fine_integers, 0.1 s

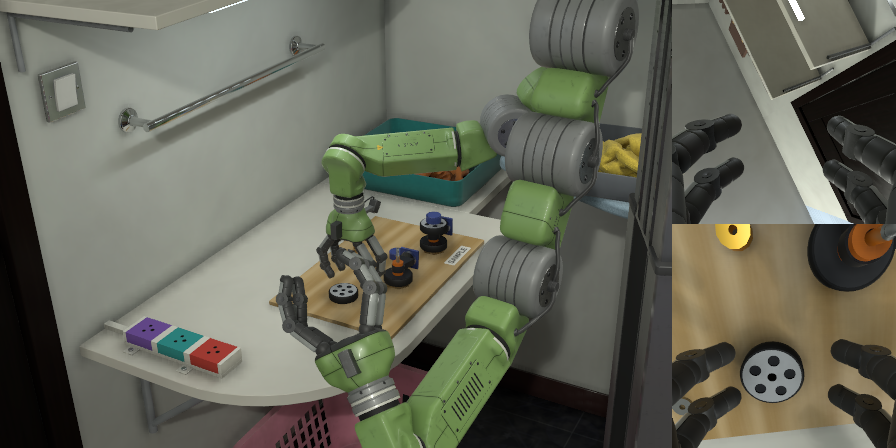R 453 -139 816, -1 -1 -100, -87 50 0, 67, tips 18 -42 144, 18 41 144, -18 41 143, -18 -41 143. L 409 451 1153, 43 -53 73, 89 11 -45, 61, tips 19 39 147, 18 -39 147, -18 -39 147, -18 39 147. Base. Camera 233 1407 1697, 14 -89 -44, -99 -14 -4
45314,-13905,81566,15635,-27123,41,6700,1812,-4188,14417,1842,4112,14353,-1842,4111,14296,-1842,-4111,14287,40929,45052,115291,699,8334,-15147,6130,1881,3854,14661,1842,-3877,14666,-1842,-3884,14666,-1842,3897,14664,0,0,0

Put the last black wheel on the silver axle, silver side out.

46658,-13073,81018,17071,-26327,17,6724,1912,-4198,14373,1842,4126,14397,-1842,4159,14350,-1842,-4151,14342,40900,45054,115309,707,8331,-15147,6183,1880,3871,14662,1842,-3863,14672,-1842,-3939,14671,-1842,3949,14663,-10,6,-1
